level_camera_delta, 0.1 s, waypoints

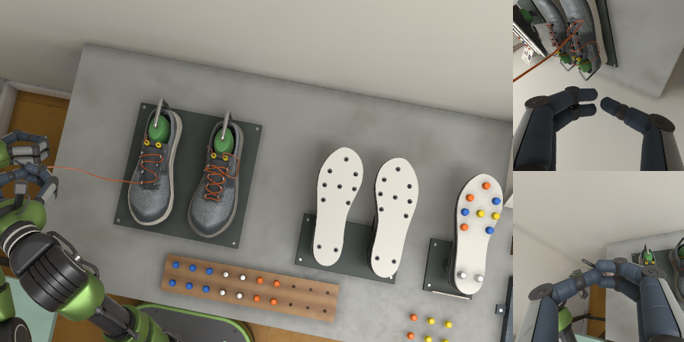R -410 975 136, -14 60 78, 95 31 -7, 0, tips 0 -5 129, 12 5 131, -12 4 130. L -481 1241 234, 76 56 32, -64 57 52, 4, tips 0 11 130, 12 -10 131, -12 -9 131. Base. Camera 1452, -1 99 13, 100 1 0

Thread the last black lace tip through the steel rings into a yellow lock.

R505618508483498471500t500501500i500497498m500498499 L500500500500500500501t500500500i500500500m500500500 B500500500
